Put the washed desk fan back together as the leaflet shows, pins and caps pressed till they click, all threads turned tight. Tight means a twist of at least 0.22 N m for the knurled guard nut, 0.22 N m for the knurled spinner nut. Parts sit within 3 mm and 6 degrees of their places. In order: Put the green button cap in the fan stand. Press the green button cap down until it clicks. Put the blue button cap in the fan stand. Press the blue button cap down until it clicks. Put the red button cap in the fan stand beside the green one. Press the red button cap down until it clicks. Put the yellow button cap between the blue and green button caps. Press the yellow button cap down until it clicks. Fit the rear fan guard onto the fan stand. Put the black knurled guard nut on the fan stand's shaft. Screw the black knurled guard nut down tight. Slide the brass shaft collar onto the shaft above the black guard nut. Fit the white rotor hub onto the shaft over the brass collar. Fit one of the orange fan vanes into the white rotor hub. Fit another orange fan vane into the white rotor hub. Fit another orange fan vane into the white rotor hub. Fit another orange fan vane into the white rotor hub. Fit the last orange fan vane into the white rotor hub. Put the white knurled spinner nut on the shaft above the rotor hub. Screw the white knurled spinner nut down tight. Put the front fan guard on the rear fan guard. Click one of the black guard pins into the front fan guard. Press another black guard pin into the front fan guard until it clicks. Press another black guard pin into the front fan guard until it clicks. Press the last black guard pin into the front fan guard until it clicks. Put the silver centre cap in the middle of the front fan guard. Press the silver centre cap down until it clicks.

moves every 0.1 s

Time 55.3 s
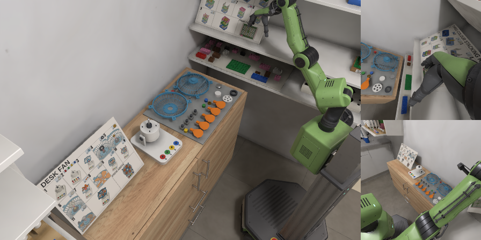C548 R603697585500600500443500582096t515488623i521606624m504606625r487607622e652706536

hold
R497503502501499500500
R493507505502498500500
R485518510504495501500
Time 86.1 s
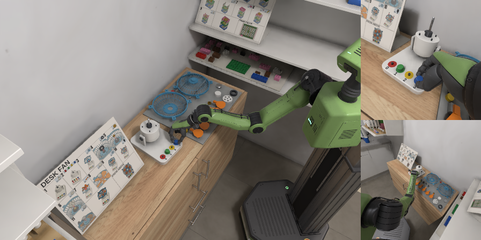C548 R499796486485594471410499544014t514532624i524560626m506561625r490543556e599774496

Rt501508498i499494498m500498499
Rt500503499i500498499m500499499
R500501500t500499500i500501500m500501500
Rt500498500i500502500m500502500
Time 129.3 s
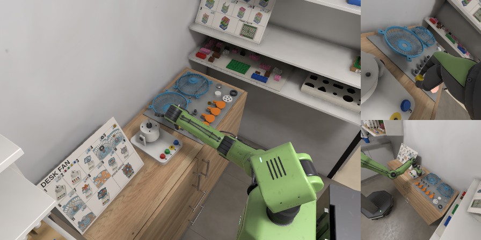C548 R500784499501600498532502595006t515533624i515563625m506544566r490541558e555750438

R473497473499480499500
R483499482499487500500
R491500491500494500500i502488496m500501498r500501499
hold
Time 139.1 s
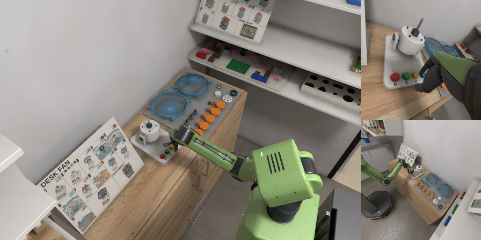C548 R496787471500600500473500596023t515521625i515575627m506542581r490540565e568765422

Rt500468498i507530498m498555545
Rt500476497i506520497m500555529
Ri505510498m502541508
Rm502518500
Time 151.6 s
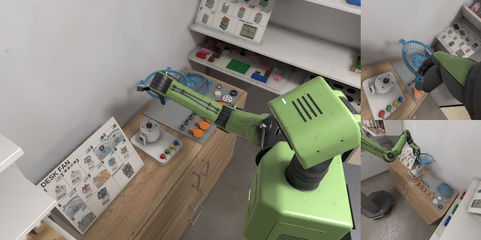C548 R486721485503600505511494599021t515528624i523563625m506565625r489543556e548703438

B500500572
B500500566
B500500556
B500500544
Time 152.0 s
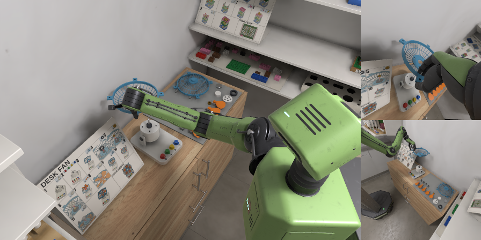C548 R455721463502600506490494599021t515528624i523563625m506565625r489543556e527703431

B500500529
R502499501 B500500513
R502499502
hold
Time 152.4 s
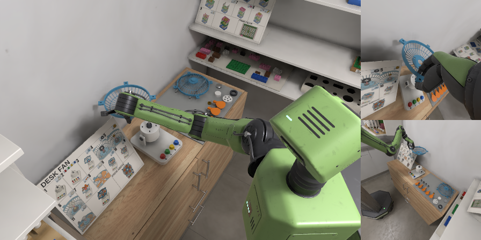C548 R451721458502600506487494599021t515528624i523563625m506565625r489543556e522703428

hold
hold
hold
R502503501500501500500
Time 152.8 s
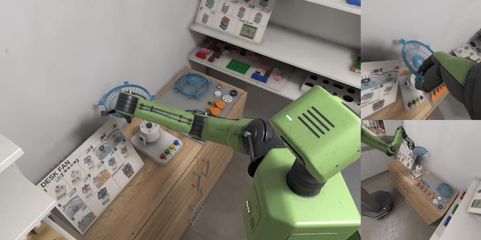C548 R451721459502600506487494599021t515528624i523563625m506565625r489543556e522703428

R504507504500503500500
R507514506501505500500
R510520508501506501500
R514527510501509501500
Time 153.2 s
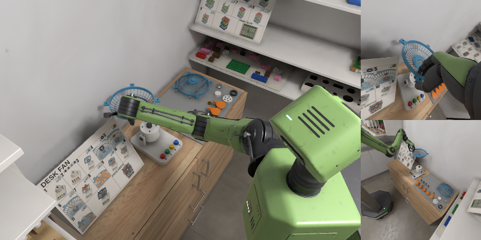C548 R454728461502600506494494600021t515528624i523563625m506565625r489543556e524704428

R518531512501511500500
R520534513502510500500
R520534512502509501500
R516530508
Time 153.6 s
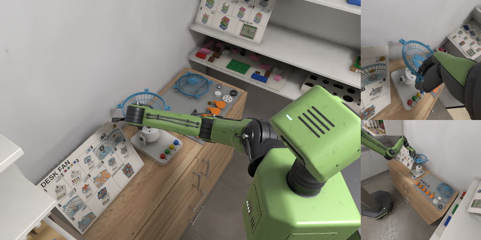C548 R461743467502600507509492599021t515528624i523563625m506564625r489543556e531707429

R512524505
R507517502
R504510500501499500500
R502504499
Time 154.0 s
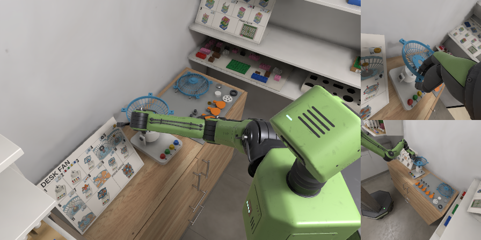C548 R464749467502600508508492599021t515528624i523563625m506565625r489543556e535709429

Rm500487494
hold
R500499500
hold
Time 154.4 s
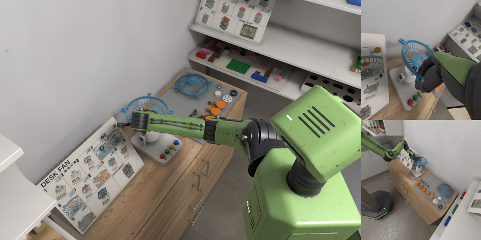C548 R464749467502600508508492599021t515528624i524563625m507564625r489543556e535709429

R501501500500499498500
R502503501500498497500
R503507501500498498500
R503511500500497499500
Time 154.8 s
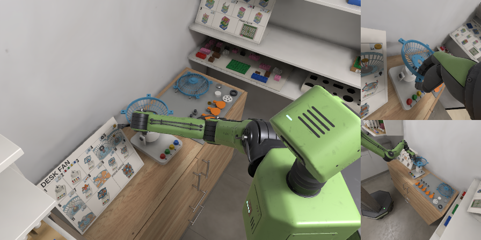C548 R465752468504600507505493600021t515528624i524563625m507564625r489543556e535709428

R504515500500496500500
R505516500501496500500
R505516500501496500500
R505515500501496500500
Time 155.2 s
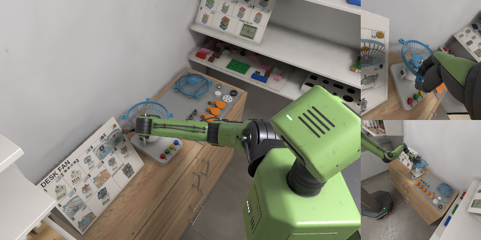C548 R466759468504600507499493600021t515528624i524563625m507564625r489543556e539711428

R503511500501497500500
R503508500501498500500
R501504500
R501502500501499500500
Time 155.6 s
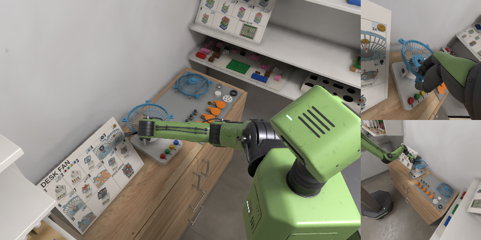C548 R467762468503600508496493600021t515528624i524563625m507564625r489543556e541712427

hold
hold
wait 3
R501499499
hold
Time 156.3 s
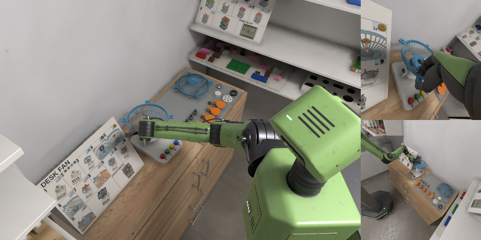C548 R467762467503600508495492600021t515528624i524563625m507564625r489543556e541712427

hold
R500499500
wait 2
R501499500500501500500
R502500501
R502501501
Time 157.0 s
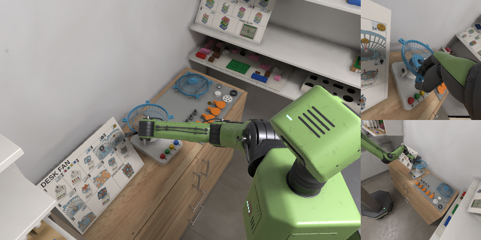C548 R467762468503600508496493600021t515528624i524563625m507564625r489543556e541712427

R502502500t503522493i498488496m498486493
R502502500
R502502500501499500500
R502502500
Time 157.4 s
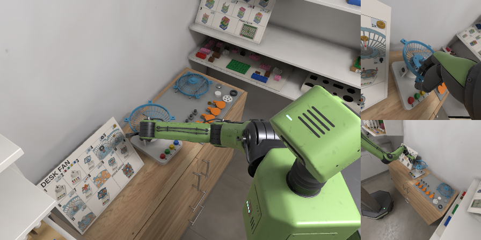C548 R468764468503600508495492600021t516528624i523563625m506564625r489543556e541712427

R501502500500499500500
hold
R500501500
hold
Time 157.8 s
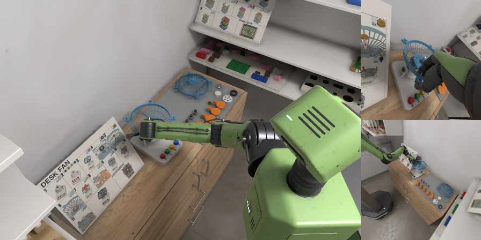C548 R468764468503600508495492600021t516527624i523563625m506564625r489543556e542712427

hold
hold
hold
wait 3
R500501499501495500500t501522493m500488494
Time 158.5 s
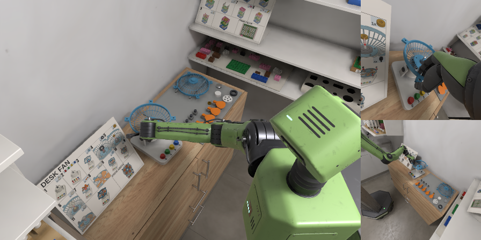C548 R468764468503600508494492600021t516527624i523563625m506564625r489543556e542712427

R500502498502491499500
R501502498501493499500
hold
hold
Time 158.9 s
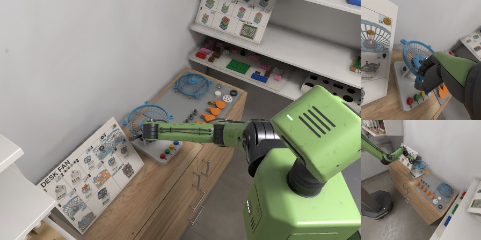C548 R468765467503600509486491599021t516528624i523563625m507564624r489543556e544713428

R500499500
R500499501
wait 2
Rt500522493m499488495
R501499499
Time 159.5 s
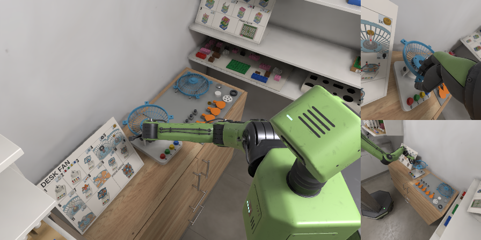C548 R468765468504600509486491599021t516528624i523563625m507564624r489543556e544713428

hold
hold
hold
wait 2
R500498501
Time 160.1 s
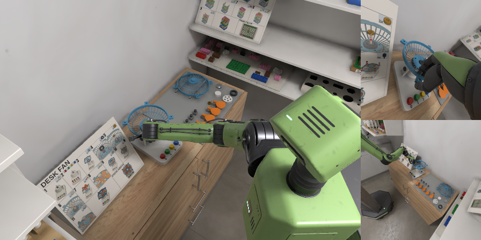C548 R468765467504600509486491599021t515528624i523563625m507564624r489543556e544713428

hold
hold
hold
R499500501500503502500
R498501501499505504500
